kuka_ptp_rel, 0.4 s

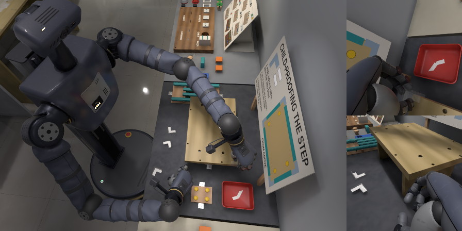R joints 31 26 -24 85 87 -88 -24, 480 -108 93, -47 36 -81, 48 87 11, 7, tips 17 31 106, 18 63 108, 6 43 74, -10 40 66, -22 39 60. L joints 79 6 -75 51 59 -65 16, 709 3 159, -4 14 -99, -88 47 11, 12, tips 14 -33 124, 23 -59 126, 6 -61 125, -10 -43 56, -22 -42 51. Torso joints 661. Base. Camera 646 -363 1035, -26 47 -85, 92 38 -7

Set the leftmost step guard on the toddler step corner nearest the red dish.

R: PTP_REL {A1 -3.81, A2 3.52, A3 -8.39, A4 17.50, A5 -9.57, A6 -1.02, A7 -12.88}
R: GRIP(7.5)
L: PTP_REL {A1 -0.03, A2 -0.37, A3 -0.02, A4 -0.71, A5 0.09, A6 0.15, A7 -0.57}
L: GRIP(0.0)
